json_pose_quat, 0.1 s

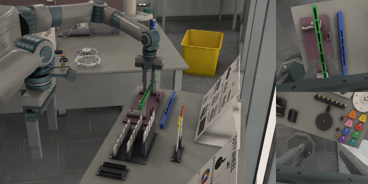R 363 -381 333, 0 0 -100, 0 -100 0, 128. L 603 402 107, 0 0 -100, 99 -16 0, 26. Base. Camera 682 -1197 921, -7 88 -46, 100 9 2
{"right": {"position": [0.363, -0.381, 0.333], "rotation": [0.000, 1.000, 0.000, -0.001], "gripper": 0.128}, "left": {"position": [0.603, 0.402, 0.107], "rotation": [0.000, 0.763, 0.646, 0.000], "gripper": 0.026}, "base": [0.000, 0.000, 0.000]}

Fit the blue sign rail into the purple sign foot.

{"right": {"position": [0.362, -0.381, 0.333]}, "left": {"position": [0.606, 0.402, 0.138]}, "base": [0.000, 0.000, -0.001]}
